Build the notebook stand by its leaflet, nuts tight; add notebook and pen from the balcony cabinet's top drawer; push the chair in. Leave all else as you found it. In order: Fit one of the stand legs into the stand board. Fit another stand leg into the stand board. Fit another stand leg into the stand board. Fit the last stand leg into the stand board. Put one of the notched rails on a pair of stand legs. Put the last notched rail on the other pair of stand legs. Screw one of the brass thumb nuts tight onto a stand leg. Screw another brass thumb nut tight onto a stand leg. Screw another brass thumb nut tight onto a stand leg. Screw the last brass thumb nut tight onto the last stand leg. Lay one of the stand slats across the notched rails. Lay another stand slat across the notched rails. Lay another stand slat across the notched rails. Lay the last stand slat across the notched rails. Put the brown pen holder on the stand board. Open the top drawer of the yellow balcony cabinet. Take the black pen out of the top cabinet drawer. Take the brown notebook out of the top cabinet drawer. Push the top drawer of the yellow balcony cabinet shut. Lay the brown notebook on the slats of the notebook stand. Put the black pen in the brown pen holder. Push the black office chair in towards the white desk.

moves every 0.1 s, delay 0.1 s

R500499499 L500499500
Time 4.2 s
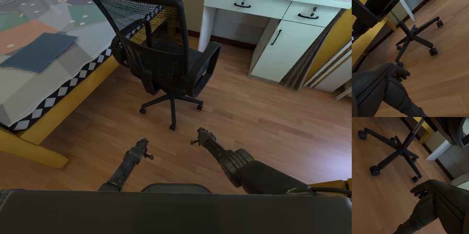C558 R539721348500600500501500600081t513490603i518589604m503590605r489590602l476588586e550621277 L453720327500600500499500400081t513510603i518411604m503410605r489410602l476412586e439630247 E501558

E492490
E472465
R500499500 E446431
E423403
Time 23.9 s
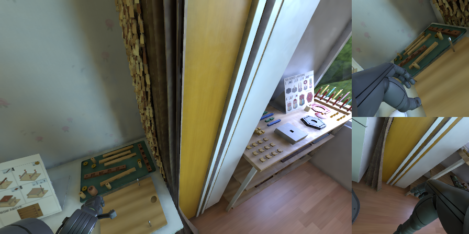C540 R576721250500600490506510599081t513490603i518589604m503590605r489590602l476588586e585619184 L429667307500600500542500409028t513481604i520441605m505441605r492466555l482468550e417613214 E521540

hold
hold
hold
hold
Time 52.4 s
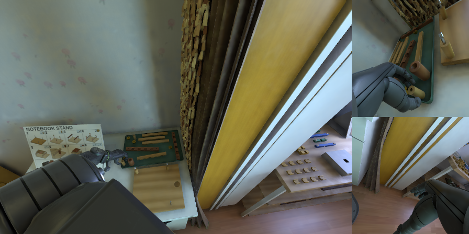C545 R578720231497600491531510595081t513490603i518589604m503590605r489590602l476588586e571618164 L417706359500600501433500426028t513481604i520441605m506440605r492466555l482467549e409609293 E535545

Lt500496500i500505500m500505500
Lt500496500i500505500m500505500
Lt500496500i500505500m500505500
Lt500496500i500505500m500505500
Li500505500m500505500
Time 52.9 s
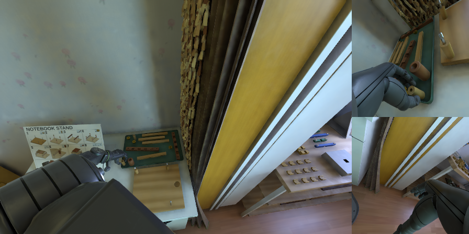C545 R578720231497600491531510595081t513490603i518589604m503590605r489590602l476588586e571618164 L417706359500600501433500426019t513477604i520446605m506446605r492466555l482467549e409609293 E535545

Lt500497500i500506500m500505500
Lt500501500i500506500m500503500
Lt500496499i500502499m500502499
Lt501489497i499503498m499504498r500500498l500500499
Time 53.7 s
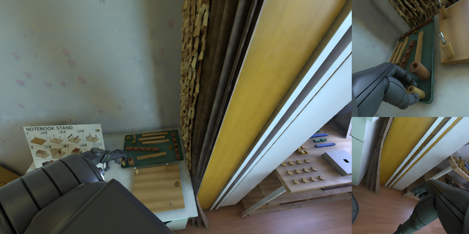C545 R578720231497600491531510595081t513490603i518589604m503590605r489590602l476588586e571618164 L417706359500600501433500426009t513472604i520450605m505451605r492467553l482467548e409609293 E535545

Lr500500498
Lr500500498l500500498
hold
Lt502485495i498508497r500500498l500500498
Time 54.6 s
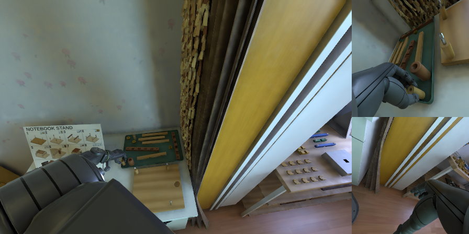C545 R578720231497600491531510595081t513490603i518589604m503590605r489590602l476588586e571618164 L417705359500600501433500426009t512473604i521451605m505451605r492466549l482466544e408608293 E535545

L501455499
L502451497
L505452493499502499500
L513459477499510499500
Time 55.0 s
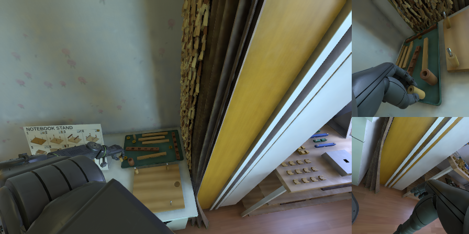C545 R579720231497600491531510595081t513490603i518589604m503590605r489590602l476588586e571618164 L416693359499600501433500425009t513473604i521451605m505451605r492466548l482465543e398595292 E535545

L523470459499518499500
L531484440500526500500i497509496r500499499
L535493430500531500500
L537499424500533500500
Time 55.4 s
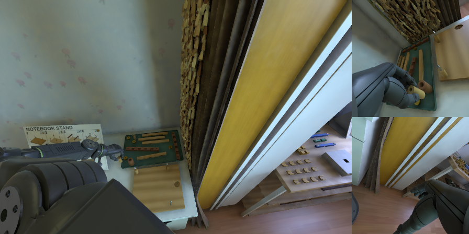C545 R578720231497600491531510595081t513490603i518589604m503590605r489590602l476588586e571618164 L422682349500600500423500436009t513473604i520451605m505451605r492466548l482465543e391583289 E535545

L538502422500534499500
L539503421500534499500e495494484
L538503422500534499500e496496486
L537503424499534499500e498500489
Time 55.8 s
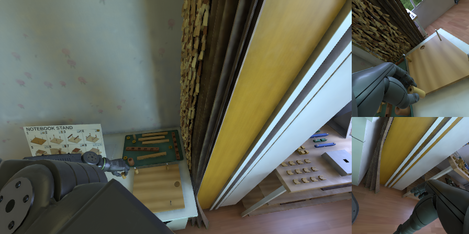C545 R578720231497600491531510595081t513490603i518589604m503590605r489590602l476588586e571618165 L434682326499600501406500466010t513473604i519451605m505451605r492465547l482465543e388580281 E535545

L536503428499532499500e499502493
L530503439499527500500
L524502452500521500500
L515501470500514500500
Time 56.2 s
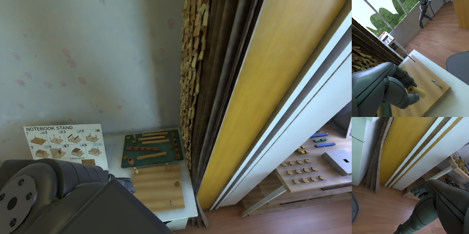C545 R578720231497600491531510595081t513490603i518589604m503590605r489590602l476588586e571617165 L445683303500600501400500500010t513473604i519451605m505451605r492465547l482465543e387580279 E535545

L508500484
hold
hold
hold
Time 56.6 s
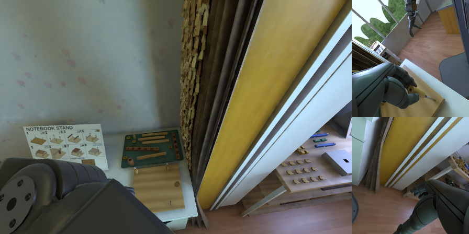C545 R578720231497600491531510595081t513490603i518589604m503590605r489590602l476588586e571617164 L448683296500600501401500512010t513473604i519451605m505451605r492465547l482465543e388579282 E535545

hold
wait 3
L501501501
Li499509497m500506497r499499500
hold
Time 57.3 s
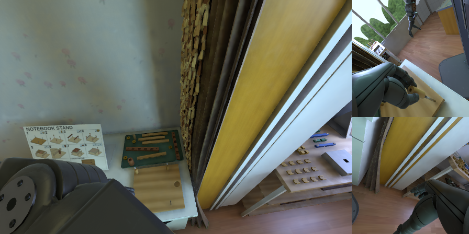C545 R578720231497600491531510595081t513490603i518589604m503590605r489590602l476588586e571617164 L449684296500600501401500512010t513473604i519451605m505451605r492465547l482465543e388580282 E535545

hold
hold
L499502499502500498500
L498504498504500496500
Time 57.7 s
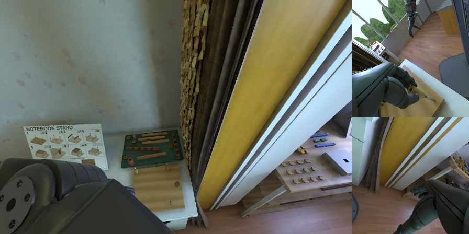C545 R578720231497600491531510595081t513490603i518589604m503590605r489590602l476588586e571617164 L449684296500600501401500512009t513473604i520451605m506451605r491464547l482465543e388580282 E535545

L498507498505499496500
L499509498
L500516499
L500522500
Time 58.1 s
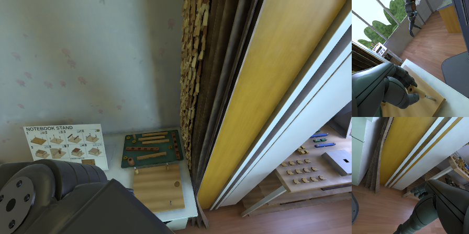C545 R578720231497600491531510595081t513490603i518589604m503590605r489590602l476588586e571617165 L448686296504600505401503512009t513473604i520451605m506451605r491464547l482465543e388583274 E535545

L500529501
L500532500
L501533500
L501532500
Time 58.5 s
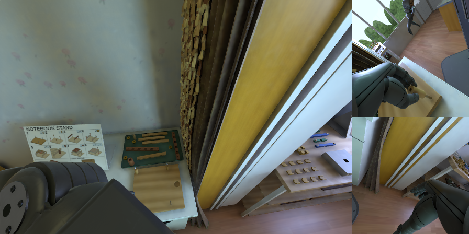C545 R578720231497600491531510595081t513490603i518589604m503590605r489590602l476588586e571617164 L448694296504600505401503511009t513473604i521451605m506451605r491464547l482465543e391591270 E535545

L501526499
L501519500
hold
hold
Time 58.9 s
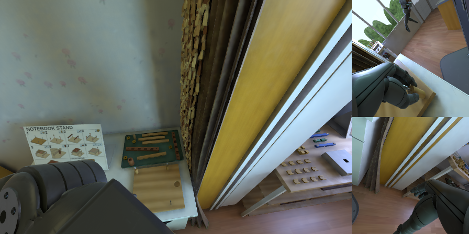C545 R578720231497600491531510595081t513490603i518589604m503590605r489590602l476588586e571617165 L448702296504600505401503511009t513473604i521451605m506451605r491464547l482465543e395599267 E535545

R500500500
hold
L500502500
hold
Lt502488496i498507497m500504498
Lt501496499i499502499m500502499
Lt500501500i500499500m500499500
Lt500501500i500499500m500499500
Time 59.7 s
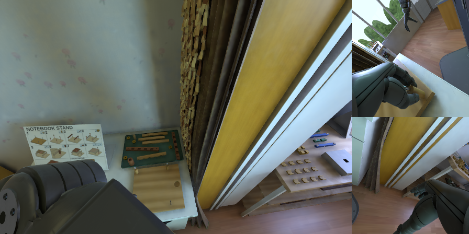C545 R578720231497600491531510595081t513490603i518589604m503590605r489590602l476588586e571618165 L448703296504600505401503511010t513474604i520451605m506451604r491464547l482465543e396600267 E535545

Lt500502500i500498500m500498500
Lt500502500i500498500m500497500
Lt500505500i500492500m500493500r500501501l500500501
Lt500506500i500491500m500491500r500501504l500501503
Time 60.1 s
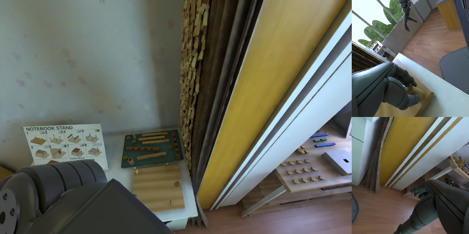C545 R578720231497600491531510595081t513490603i518589604m503590605r489590602l476588586e571617164 L448704295504600505401503511015t513476604i520449605m506449604r491464547l482465543e396600267 E535545

Lt500504500i500493500m500494501r500501503
Lm500497501r500501506l501501504
Ll501501503
Ll501501503
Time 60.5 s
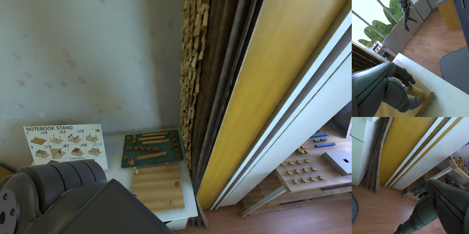C545 R578720231497600491531510595081t513490603i518589604m503590605r489590602l476588586e571617164 L448704296504600505401503511028t513481604i520440605m506441605r491466551l482466546e396600267 E535545

Lr500500502
Ll500500501
Ll500500501
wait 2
L500487500e492487508
L500473501
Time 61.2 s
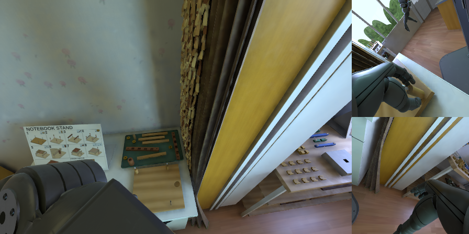C545 R578720231497600491531510595081t513490603i518589604m503590605r489590602l476588586e571617165 L448704296504600505401503511028t513481604i520440605m506441605r491466555l482467550e396600267 E535545

L499459503500499500500
L498453509499497500500
L495458529499490500500
L491466551499481500500
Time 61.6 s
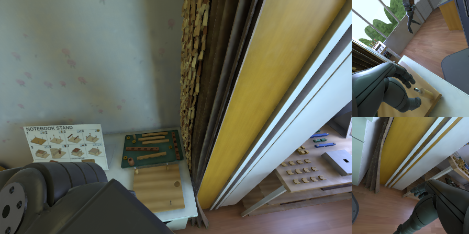C545 R578720231497600491531510595081t513490603i518589604m503590605r489590602l476588586e571617165 L448692297503600505400503509028t513481604i520440605m506441605r491466555l482467550e391591271 E535545

L487476570499474499500e497487519
L484482581499470499500e501494522
L483485586499468499500
L482486588499467500500
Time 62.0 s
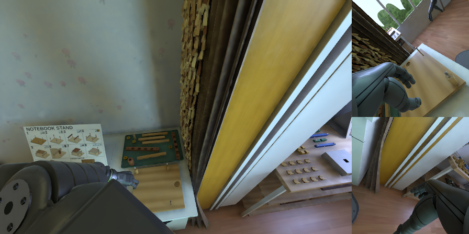C545 R578720231497600491531510595081t513490603i518589604m503590605r489590602l476588586e571618165 L443684318503600505401503483028t513481604i520440605m506441605r491466555l482467550e389584277 E535545

L482486588499467500500
L482486587499467500500
L482486587499467500500
L483486587499467500500e516487551
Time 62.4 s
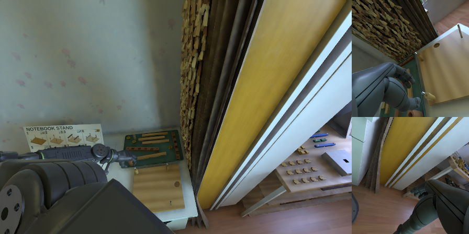C545 R578720231497600491531510595081t513490603i518589604m503590605r489590602l476588586e571618164 L438680344502600503413503450028t513481604i520440605m506441605r491466555l482467550e391584288 E535545

L483486587499467500500
L482485588499467501500
L480484589500467501500
L478483589500467501500e531505542
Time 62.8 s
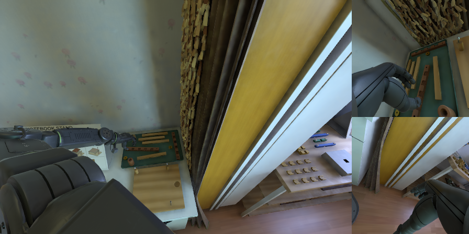C545 R578720231497600491531510595081t513490603i518589604m503590605r489590602l476588586e571618164 L433677371501600500435501424028t513481604i520440605m506441605r491466555l482467550e397581303 E535545

L478483586500467501500e534516535
L481484581500469501500
L485487569500473501500
L488490554500479502500
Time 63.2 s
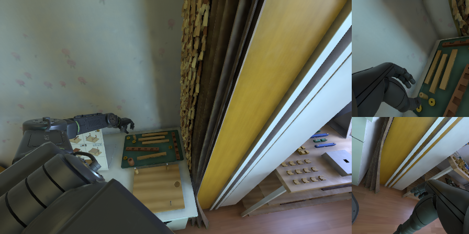C545 R578720230497600491531510595081t513490603i518589604m503590605r489590602l476588586e571618164 L426672397501600500465500406028t513481604i520440605m506441605r491466555l482467550e407585315 E535545

L493494534500486502500
hold
L499498506501497501500
hold
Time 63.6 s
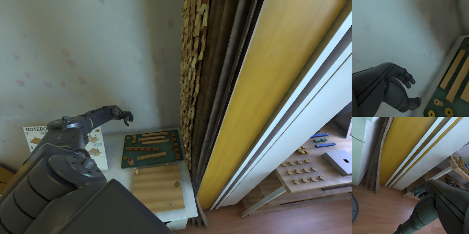C545 R578720230497600491531510595081t513490603i518589604m503590605r489590602l476588586e570618164 L424670408500600499479499402028t513481604i520440605m506441605r491466555l482467550e416590321 E535545

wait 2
L500499499
hold
L500498498
L499498497
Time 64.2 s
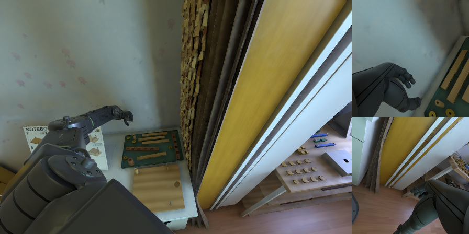C545 R578720230497600491531510595081t513490603i518589604m503590605r489590602l476588586e571618164 L424670409500600500479500402028t513481604i520440605m506441605r491466555l482467550e417591321 E535545

hold
hold
hold
hold
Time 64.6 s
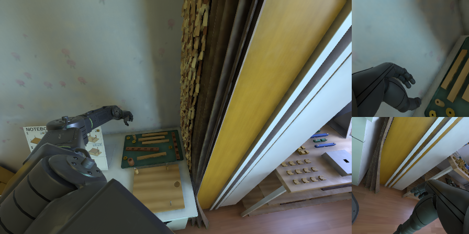C545 R578720230497600491531510595081t513490603i518589604m503590605r489590602l476588586e571618164 L423670408500600500479500402028t513481604i520440605m506441605r491466555l482467550e416590321 E535545

R500502499 L501501499
R500507499e501507500 L501506499e500507500
R500516499e501516500 L501514499e499515500
R500525499e500525500 L500524499e500525500
R501533499e498531502 L500532499e503532501
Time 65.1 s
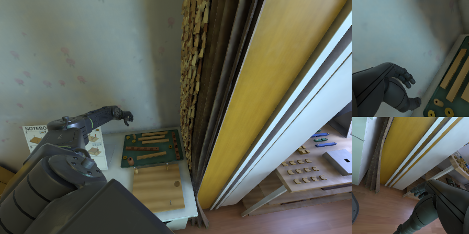C545 R578721230497600491531510595081t513490603i518589604m503590605r489590602l476588586e571617164 L424670408500600500479500402028t513481604i520440605m506441605r491466555l482467550e417590321 E535545

R501534499e498532503 L500534499e504534501
R500532500e499531502 L500531499e502532500
R500530499e500530501 L500529499e501530500
R500529499e500529500 L500528499e500529500
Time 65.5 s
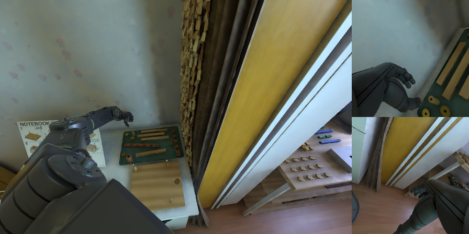C545 R578722230497600491531510595081t513490603i518589604m503590605r489590602l476588586e570617165 L423672408500600500479500402028t513481604i520440605m506441605r491466555l482467550e417590321 E535545

R500529499e500529500 L500528499e500529500
R500529499e500529500 L500528499e500529500
R500526499e501527498 L500525499e497527499
R500520499e503523496 L500518499e495521499
